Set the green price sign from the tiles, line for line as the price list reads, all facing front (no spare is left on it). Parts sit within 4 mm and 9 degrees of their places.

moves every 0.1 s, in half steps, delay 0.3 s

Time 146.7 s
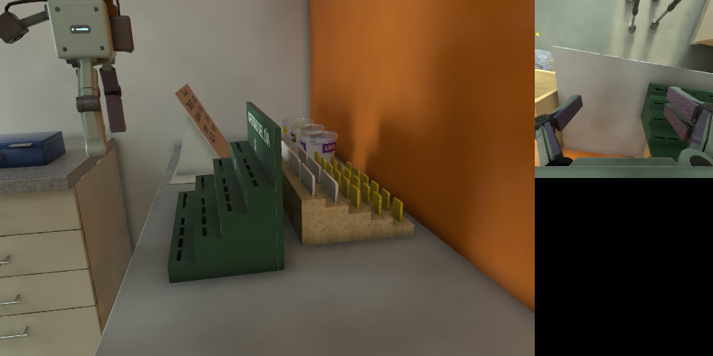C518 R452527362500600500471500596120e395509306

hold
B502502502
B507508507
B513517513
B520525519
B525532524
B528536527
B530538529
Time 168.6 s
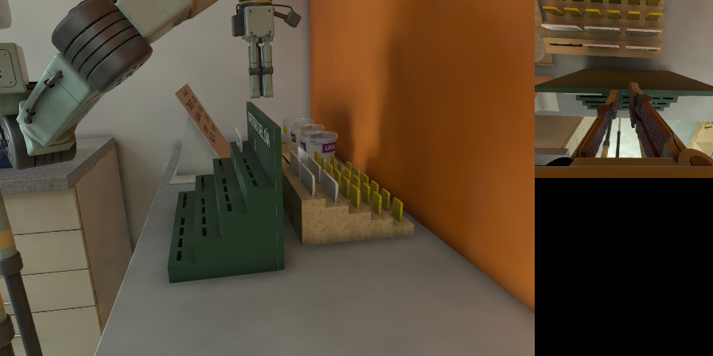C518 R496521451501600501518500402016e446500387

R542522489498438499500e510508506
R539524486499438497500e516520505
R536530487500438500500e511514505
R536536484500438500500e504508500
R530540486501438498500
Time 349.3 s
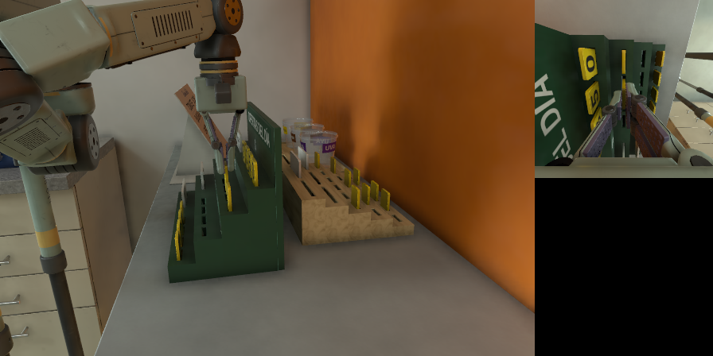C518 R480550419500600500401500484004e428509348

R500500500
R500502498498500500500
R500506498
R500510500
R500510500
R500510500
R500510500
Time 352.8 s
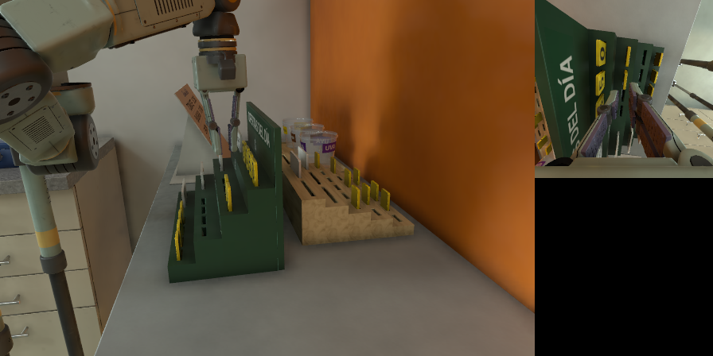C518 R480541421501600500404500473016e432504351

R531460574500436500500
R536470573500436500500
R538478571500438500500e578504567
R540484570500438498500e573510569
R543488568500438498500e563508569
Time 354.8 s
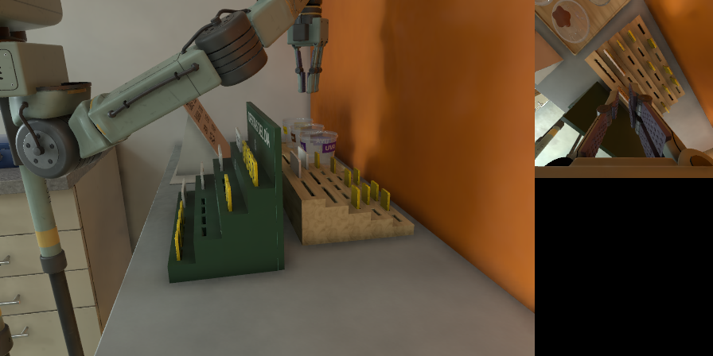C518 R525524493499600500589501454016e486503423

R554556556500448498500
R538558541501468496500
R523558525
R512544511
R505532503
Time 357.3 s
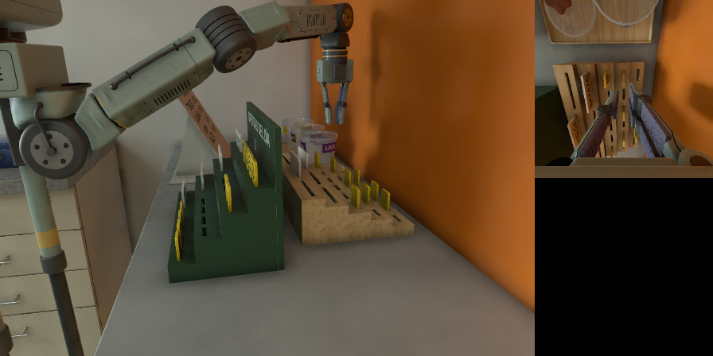C518 R544546513500600500599500513016e481498449

R500542498e521524480
R500552498e523530478
R500560500e523538478
R500564500e521536480
R500560500e515528485
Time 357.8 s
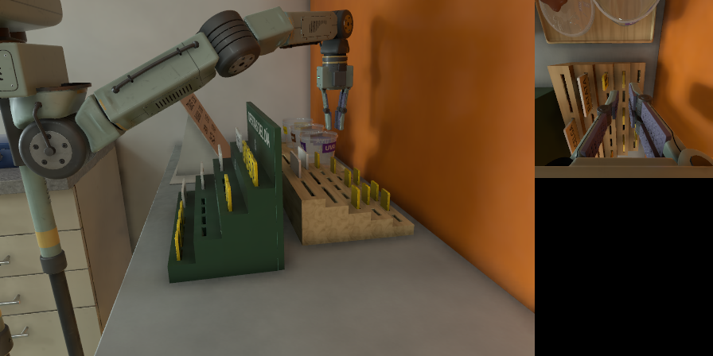C518 R544552513500600500599500513016e483500447

R500550500
R498542500
R500534498498500500500
R500524498
R500518502
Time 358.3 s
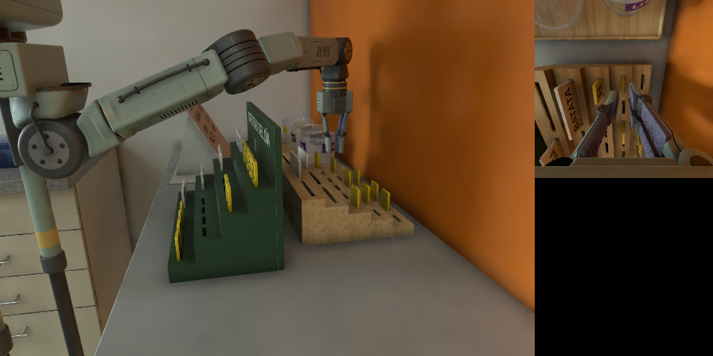C518 R544567513500600500599500513016e487509442

R500510500
hold
hold
hold
R500500500500500500484
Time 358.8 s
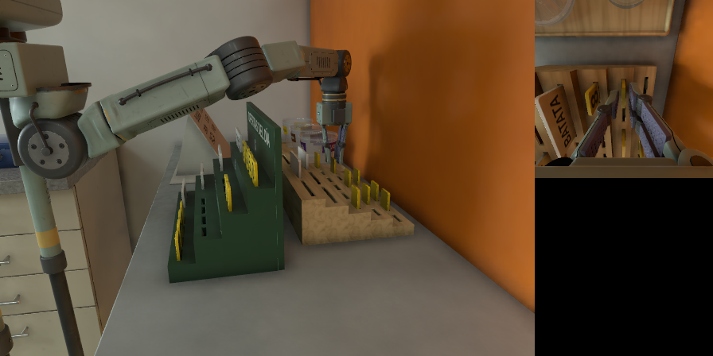C518 R544574513500600499599500513016e488511442

hold
hold
hold
hold
hold
hold
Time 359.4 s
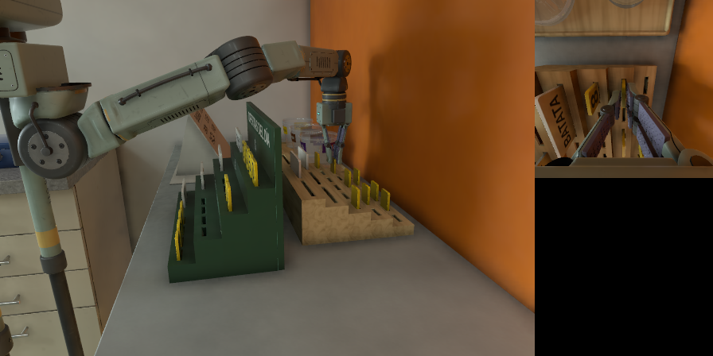C518 R544573513500600499599500513009e488511442

hold
R500498500
R500496500
R500484500
R500470500
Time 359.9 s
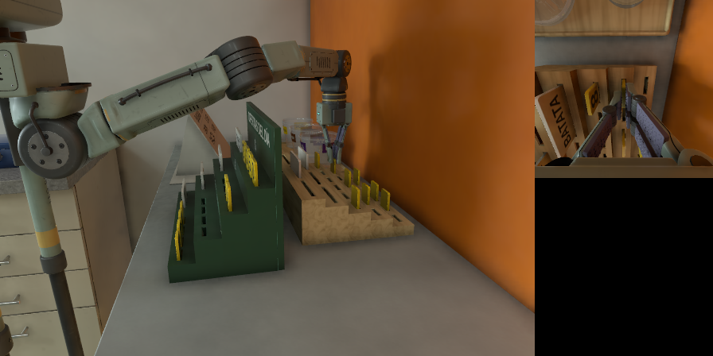C518 R544573513500600499599500513004e488511442

R500450500
R500432500
R496428497
R488446487500502500500
R477452475500518500500e496478460
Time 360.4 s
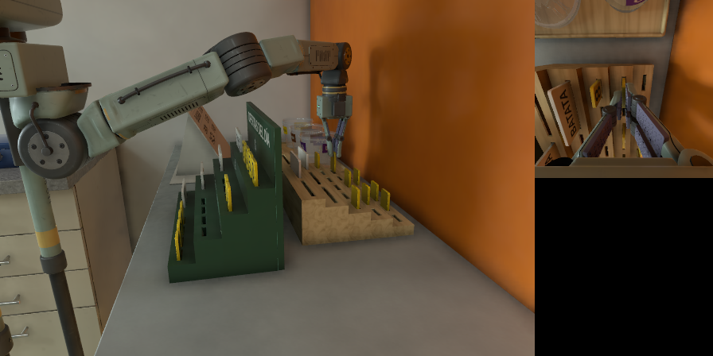C518 R544567513500600499599500513004e487509442

R462438457500542500500e501482439
R454426447500558500500e496482430
R454428445500562502500e493482437
R454434447500564502500e488480440
R453442449500564502500e488482442
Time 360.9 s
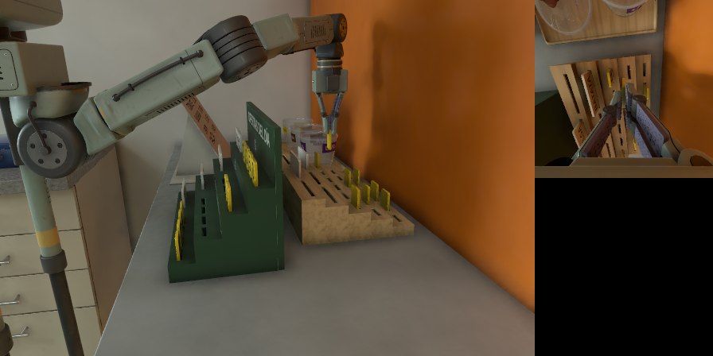C518 R540552509501600500600499503004e486502435

R454446447500566502500e485482444
R454450447500564502500e484486448
R453454449500564502500e484488450
R454456447500566502500e478482448
R454460447500564502500e480488451
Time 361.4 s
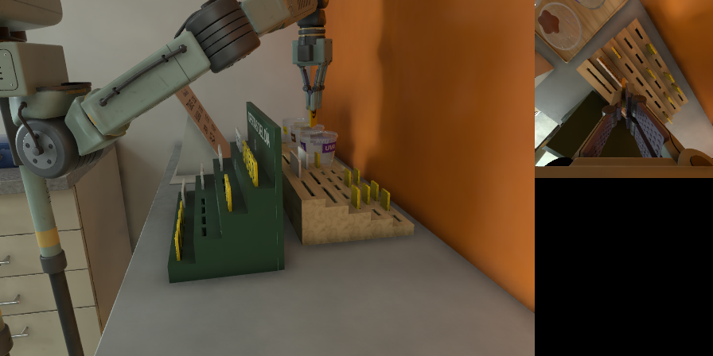C518 R526533493501600500582499442004e482496418

R454464447500564502500e476488450
R454468445502564502500e468482448
R451468443500566502500e471490445
R449472440500566502500e468490446
R451478443499564504500e459484444
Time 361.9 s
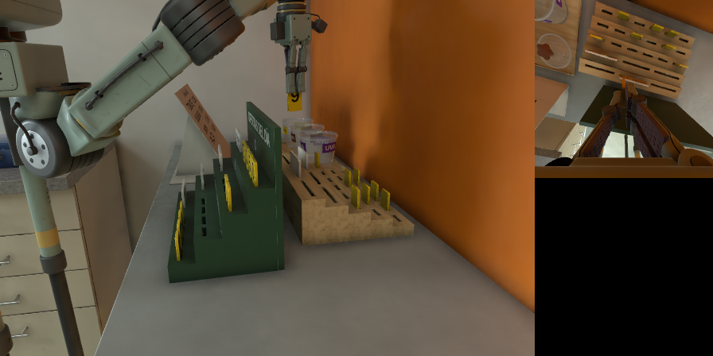C518 R514521479501600500536499407004e476493403

R451482441499564504500e463496445
R450486436500566502500e459498440
R450494436500564502500e446492437
R449500434500564502500e446500437
R449510432500564502500e452516435
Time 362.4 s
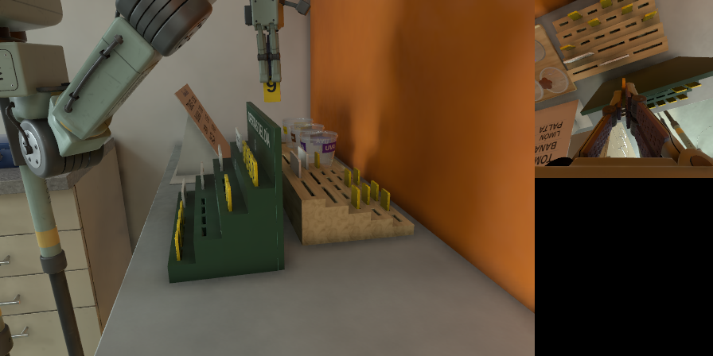C518 R500514463501600500476500403004e466489388

R451522432502564502500e443514433
R453538433502566502500e430512432
R456552436500564502500e446534435
R466568446500562502500e453542443
R475584456500560502500e451536451
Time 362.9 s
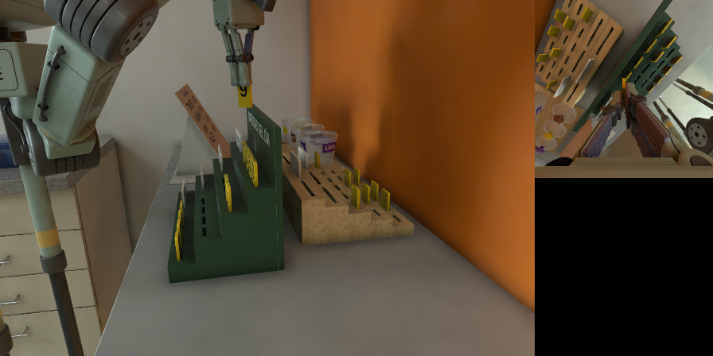C518 R487516446501600500425501433004e452491370

R482588468500548502500e466540458
R492582482e488542469
R497572493
R498558500500500500500
R498542500
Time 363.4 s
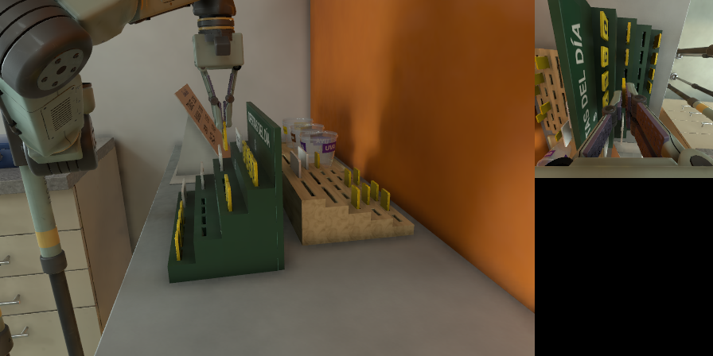C518 R478535432501600500402501482004e438500356

R500530500
R500516500
hold
R500500500
hold
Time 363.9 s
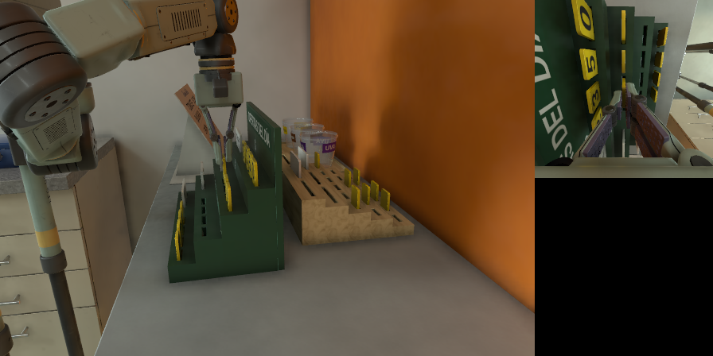C518 R478549431500600500401500484004e438506352

hold
R500502500
R500504502
R500508502502500502500
R500510502
R500512500
R500510500
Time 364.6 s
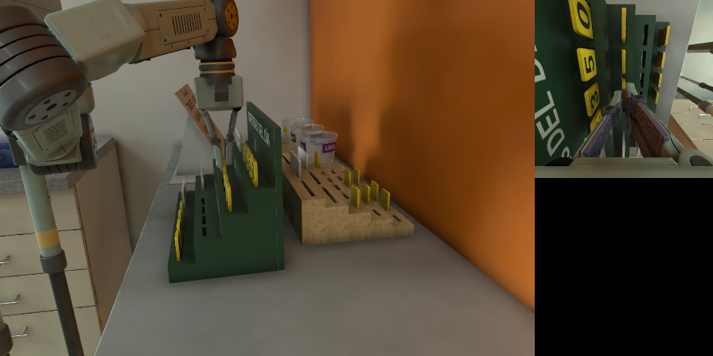C518 R478550431500600500401500484004e438506352

R500510500
R500510500
R500512500
R500512500
R500512500
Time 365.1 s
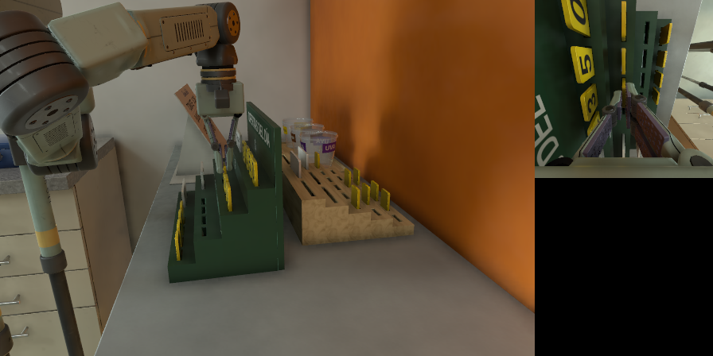C518 R478553432499600500401499484004e439508352

R500510500
R500500500
hold
hold
hold
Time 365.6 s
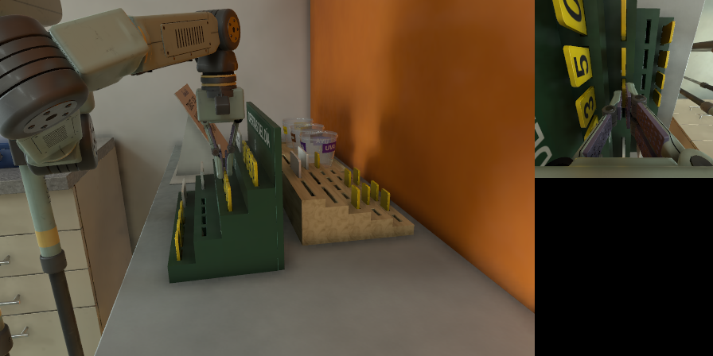C518 R478556432499600501401500484004e439509351

hold
hold
R500500500500500500510
hold
hold
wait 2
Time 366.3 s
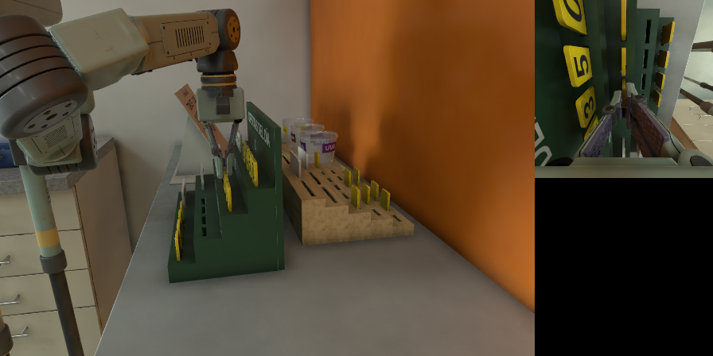C518 R478555432499600500401499484004e438509351

R500498500
R500494500
R500480500
R500464500
R502444500500490500500
R504428503500474500500
